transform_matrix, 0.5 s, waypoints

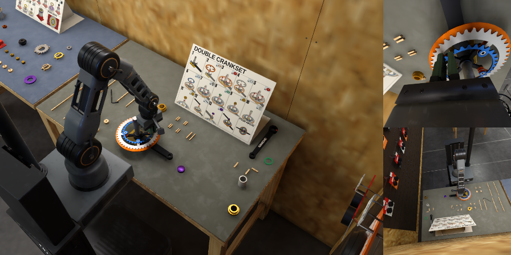R 383 -27 76, 0 0 -100, -98 22 0, 8. Base. Camera -302 -723 1273, 51 36 -78, 58 -82 0
matrix: -0.219 -0.976 0.004 0.383 -0.976 0.219 -0.003 -0.027 0.002 -0.004 -1.000 0.076; gripper: 0.008
base: 0.000 0.000 0.000

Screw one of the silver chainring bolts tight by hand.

matrix: 0.631 -0.776 0.005 0.394 -0.776 -0.631 0.002 -0.023 0.002 -0.005 -1.000 0.075; gripper: 0.023
